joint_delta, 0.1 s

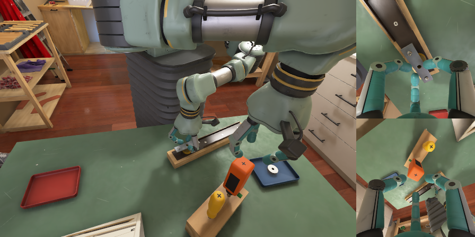R joints 104 28 -97 62 -119 121 -14, 611 -236 285, -3 0 -100, -99 -11 3, 46, tips 0 -31 147, 27 16 147, -27 16 147. L joints 77 -17 -96 76 -134 103 52, 386 -199 62, 0 0 -100, 98 -18 0, 23, tips 0 25 133, 13 -10 132, -15 -10 132. Torso joints 345. Base. Camera 677 -505 558, -56 50 -66, 64 77 4

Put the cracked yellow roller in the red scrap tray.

R500500500500500500500501t500500500i500500500m500500500 L510500505505505507500485t500495497i499505498m502503499 B500500500
